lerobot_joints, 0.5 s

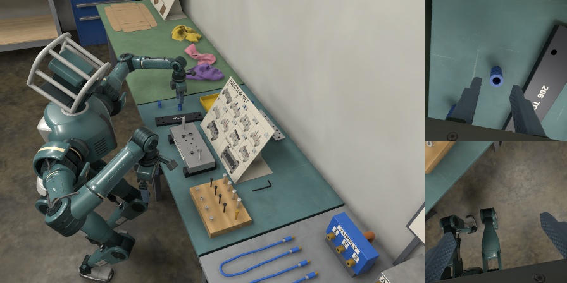R joints 122 55 -88 106 -63 111 -124, 384 -251 247, 0 0 -100, 0 -100 0, 110. L joints 132 97 -120 112 90 -103 46, 329 477 72, 0 0 -100, 50 -87 0, 38. Torso joints 279. Base. Camera 641 -956 1140, -6 73 -68, 99 13 5
{"right_j1.pos": 122.1, "right_j2.pos": 55.0, "right_j3.pos": -88.2, "right_j4.pos": 105.7, "right_j5.pos": -63.3, "right_j6.pos": 110.9, "right_j7.pos": -124.1, "right_grip.pos": 100, "left_j1.pos": 131.6, "left_j2.pos": 96.8, "left_j3.pos": -119.7, "left_j4.pos": 111.6, "left_j5.pos": 90.2, "left_j6.pos": -102.5, "left_j7.pos": 46.0, "left_grip.pos": 34, "t1.pos": 279.5, "forward.pos": 0.0, "left.pos": 0.0, "turn_left.pos": 0.0}

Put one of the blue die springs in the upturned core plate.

{"right_j1.pos": 122.1, "right_j2.pos": 55.0, "right_j3.pos": -88.2, "right_j4.pos": 105.7, "right_j5.pos": -63.3, "right_j6.pos": 110.9, "right_j7.pos": -124.0, "right_grip.pos": 100, "left_j1.pos": 130.5, "left_j2.pos": 97.1, "left_j3.pos": -120.5, "left_j4.pos": 111.9, "left_j5.pos": 89.3, "left_j6.pos": -100.7, "left_j7.pos": 45.8, "left_grip.pos": 34, "t1.pos": 279.4, "forward.pos": -0.1, "left.pos": 0.1, "turn_left.pos": 0.0}
